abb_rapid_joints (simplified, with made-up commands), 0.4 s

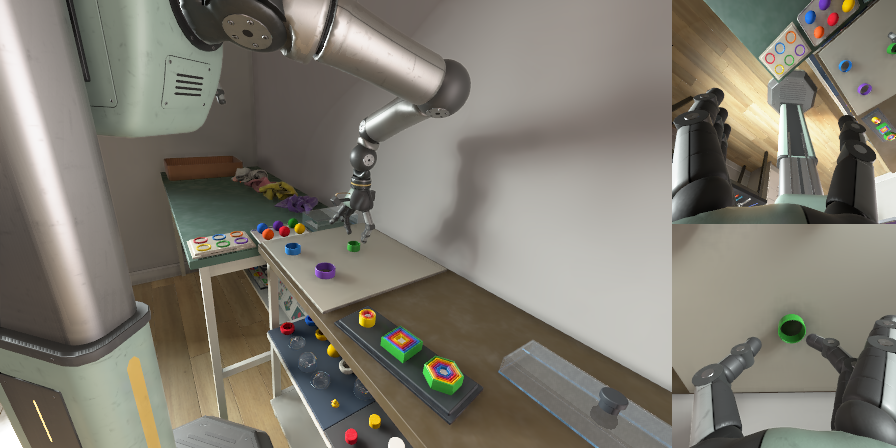R joints 64 56 -87 94 -70 -16 75, 485 -333 69, 1 2 -100, 63 77 2, 52, tips 0 -36 144, 23 100 131, 0 34 146, -23 100 132. L joints 140 31 -111 127 -68 37 -85, 395 115 441, 0 0 -100, 0 -100 0, 126, tips 0 76 145, 23 -74 147, 0 -74 147, -23 -74 147. Torso joints 853. Camera -372 -467 435, 91 21 -36, 24 -97 4
T_ROB_R: MoveAbsJ [63.8,55.7,-87.3,94.4,-70.3,-15.5,74.7], v10, fine, tool0;
T_ROB_R: g_MoveTo 52.3;
T_ROB_R: Set_thumb [0.0,-36.2,144.3];
T_ROB_R: Set_index [23.0,100.0,131.5];
T_ROB_R: Set_middle [0.0,33.9,146.0];
T_ROB_R: Set_ring [-23.0,99.9,131.6];
T_ROB_L: MoveAbsJ [139.9,30.7,-111.5,127.0,-68.4,37.0,-84.6], v10, fine, tool0;
T_ROB_L: g_MoveTo 126.1;
T_ROB_L: Set_thumb [0.0,75.7,144.9];
T_ROB_L: Set_index [23.0,-74.0,146.6];
T_ROB_L: Set_middle [0.0,-74.0,146.6];
T_ROB_L: Set_ring [-23.0,-74.0,146.6];
Set_torso [853.1];

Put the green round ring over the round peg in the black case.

T_ROB_R: MoveAbsJ [63.4,53.2,-87.4,90.7,-69.3,-15.8,73.9], v50, fine, tool0;
T_ROB_R: g_MoveTo 52.9;
T_ROB_R: Set_thumb [0.0,-36.5,144.4];
T_ROB_R: Set_index [23.0,104.0,127.6];
T_ROB_R: Set_middle [0.0,34.1,146.0];
T_ROB_R: Set_ring [-23.0,103.9,127.6];
T_ROB_L: MoveAbsJ [140.0,30.8,-111.5,127.1,-68.4,37.0,-84.6], v10, fine, tool0;
